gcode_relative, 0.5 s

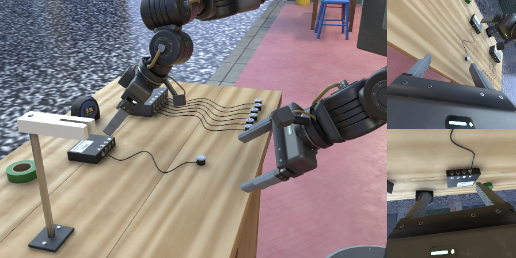R 732 -293 76, 51 -36 -78, 55 84 -4, 110. L 604 34 89, 45 -65 -61, -44 -76 48, 92. Camera 1010 584 467, -43 -80 -42, -88 48 -1

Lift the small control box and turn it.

T1 G91 G1 X28.5 Y19.3 Z-5.4 A2.2 B0.7 C-8.8 S110.0
T2 G91 G1 X-4.2 Y27.4 Z-23.0 A14.7 B-24.1 C-13.4 S92.0
